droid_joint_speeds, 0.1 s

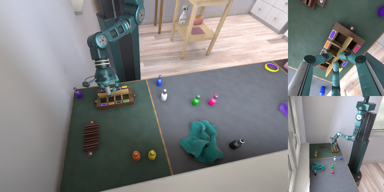R joints 69 -3 97 28 -65 133, 243 -296 85, 0 0 -100, -89 46 0, 22, tips 0 -20 152, 17 10 152, -16 9 152. Torso joints 819. Base. Camera 689 -418 622, -47 36 -80, 61 79 -1

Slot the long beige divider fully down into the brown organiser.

[-0.02, 0.04, -0.27, 0.04, 0.20, -0.10, 0.85, 0.000, 0.000, 0.000, 0.000, 0.000, 0.000, 0.000, 0.000, 0.000, 0.000, 0.000, 0.000, 0.00]
